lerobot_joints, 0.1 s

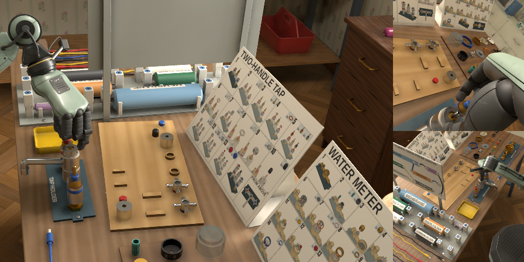R joints -38 -1 121 -39 -108 64, 460 144 153, 0 0 -100, 73 -68 0, 26, tips 20 25 149, 19 88 150, 8 53 89, -13 49 80. Torso joints 757. Base. Camera 620 -978 929, 10 83 -55, 99 -6 9
{"j1.pos": -37.6, "j2.pos": -0.5, "j3.pos": 120.7, "j4.pos": -38.6, "j5.pos": -108.2, "j6.pos": 64.0, "grip.pos": 22, "thumb_x.pos": 19.9, "thumb_y.pos": 25.1, "thumb_z.pos": 148.8, "index_x.pos": 19.5, "index_y.pos": 87.5, "index_z.pos": 150.1, "middle_x.pos": 8.1, "middle_y.pos": 52.6, "middle_z.pos": 89.3, "ring_x.pos": -13.1, "ring_y.pos": 48.6, "ring_z.pos": 80.0, "t1.pos": 756.9, "forward.pos": 0.0, "left.pos": 0.0, "turn_left.pos": 0.0}

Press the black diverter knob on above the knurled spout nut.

{"j1.pos": -37.9, "j2.pos": 2.9, "j3.pos": 119.0, "j4.pos": -37.6, "j5.pos": -107.4, "j6.pos": 59.7, "grip.pos": 19, "thumb_x.pos": 19.4, "thumb_y.pos": 28.1, "thumb_z.pos": 148.3, "index_x.pos": 20.0, "index_y.pos": 84.0, "index_z.pos": 149.6, "middle_x.pos": 8.0, "middle_y.pos": 52.6, "middle_z.pos": 89.4, "ring_x.pos": -13.2, "ring_y.pos": 48.8, "ring_z.pos": 79.7, "t1.pos": 756.8, "forward.pos": -0.2, "left.pos": 0.0, "turn_left.pos": 0.0}
